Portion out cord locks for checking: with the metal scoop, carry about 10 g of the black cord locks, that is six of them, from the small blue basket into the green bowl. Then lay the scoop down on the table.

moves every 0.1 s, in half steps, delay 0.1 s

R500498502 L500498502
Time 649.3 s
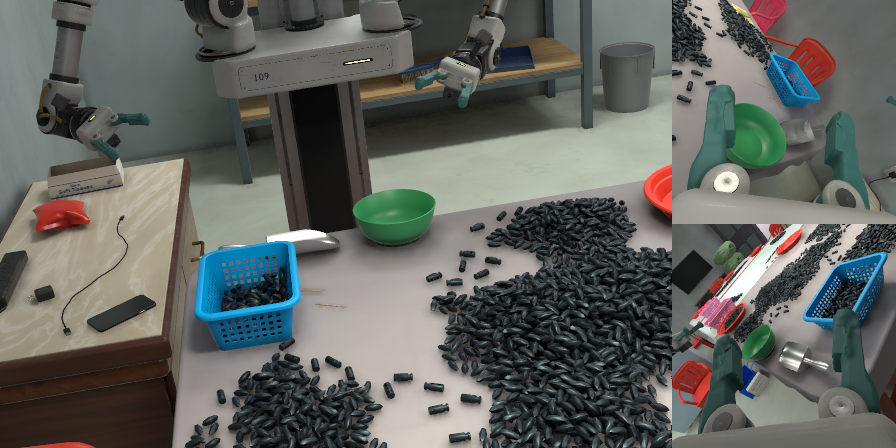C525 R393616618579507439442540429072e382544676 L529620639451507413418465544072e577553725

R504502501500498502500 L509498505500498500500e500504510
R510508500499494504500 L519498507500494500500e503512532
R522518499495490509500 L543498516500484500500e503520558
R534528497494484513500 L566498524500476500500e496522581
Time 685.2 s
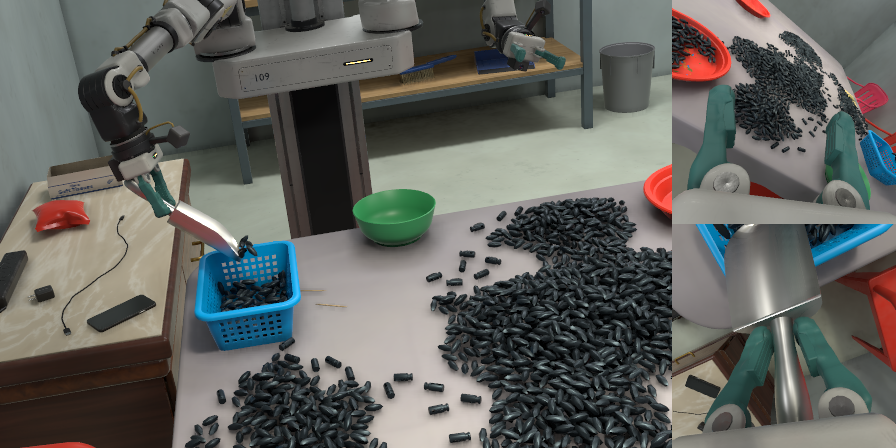C525 R413633571527596494488497401016e425571647 L582620671521508402409465478072e561551765

R482508525504526471500
R484510525504526471500
R487508524504524473500
R491508520505520477500
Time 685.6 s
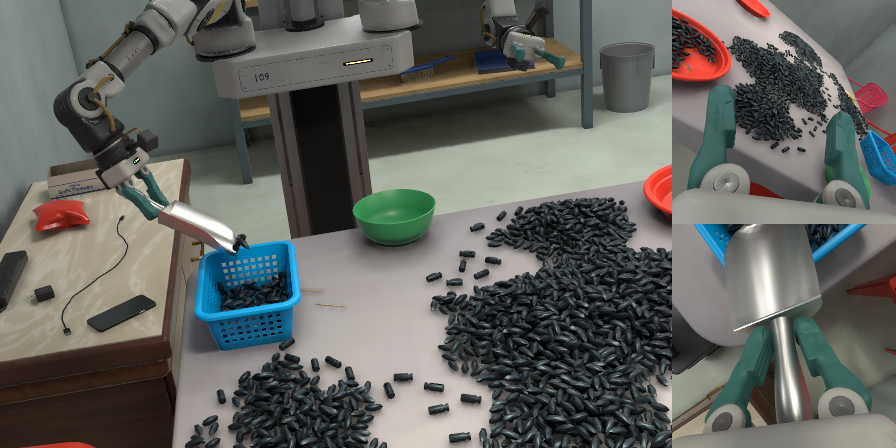C525 R409635575545589490470504405016e422568648 L582620671521508403409465478072e561551765

R494504515504514483500
hold
R499498504500502498500
hold
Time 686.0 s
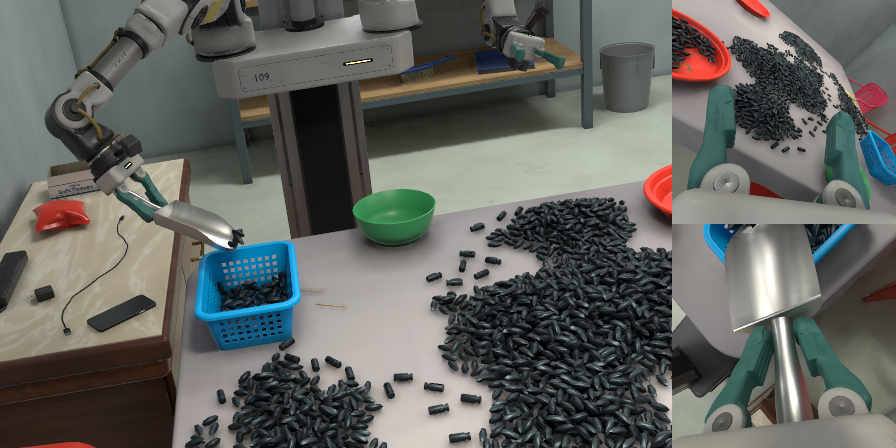C525 R408637578554583487461511409016e419567648 L582620671521508403409465478072e561551765

hold
hold
R500494498499496504500
R501488494498492512500
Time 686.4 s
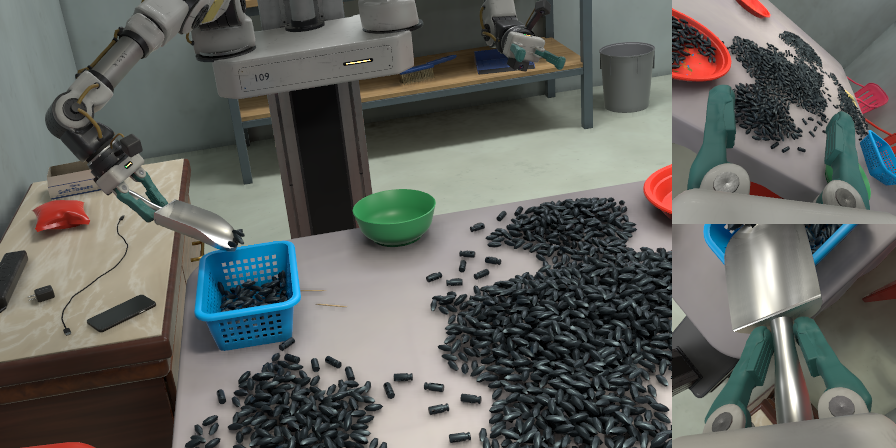C525 R408637578554583486461510409016e420567648 L582620671521508403409465478072e561551765

R504482487497486521500
R507476483496480527500
R511474480495478531500
R515474480495476533500
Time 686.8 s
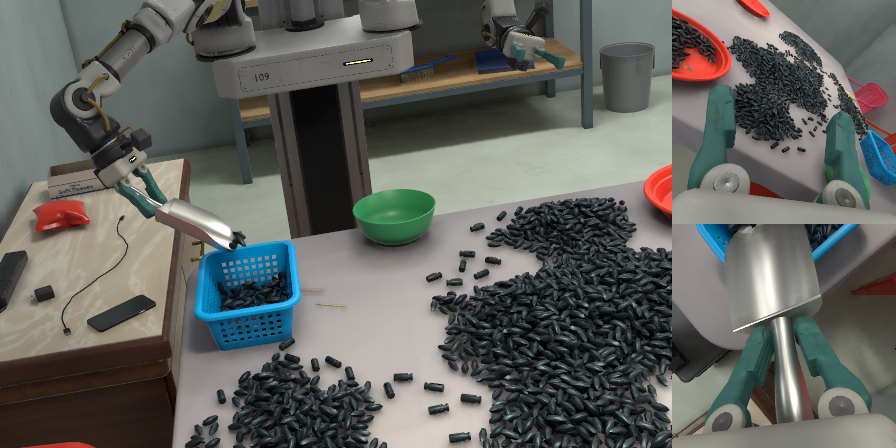C525 R409634575544589489468504405016e422566648 L582620671521508403409465478072e561551765

R517474481495476533500
R520476483495478533500
R522478483495478533500
R524480484495476533500
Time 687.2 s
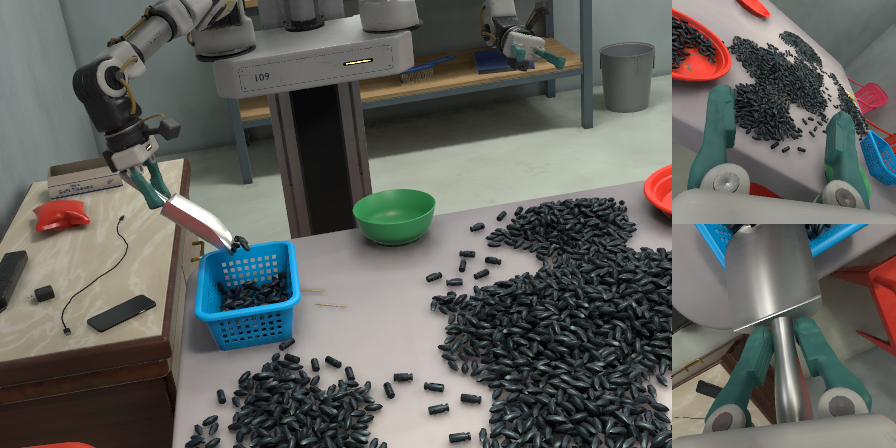C525 R412629571523597492485495401016e429566648 L582620671521508403409465478072e561551765

R524482486495476533500
R526482488495478533500
R529486492495478533500
R531490493495480533500
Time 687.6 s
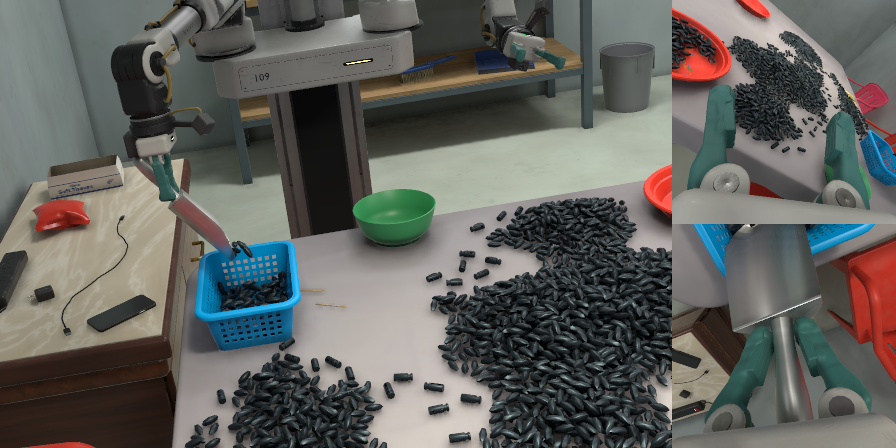C525 R417626568501600491503491400016e437566649 L582620671521508403409465478072e561551765

R535498501493486535500
R538508508491494536500
R543518514490502538500
R545524515490504538500
